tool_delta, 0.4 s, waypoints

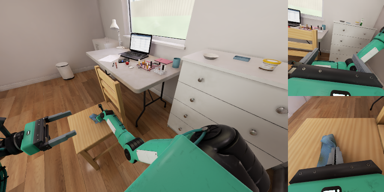R -426 710 596, -69 58 43, 52 0 85, 2. L -299 326 239, 79 8 61, 61 1 -79, 110. Camera 1178, 0 62 79, 100 0 0

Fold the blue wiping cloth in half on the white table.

R505501508500501501498 L500500500500500500500
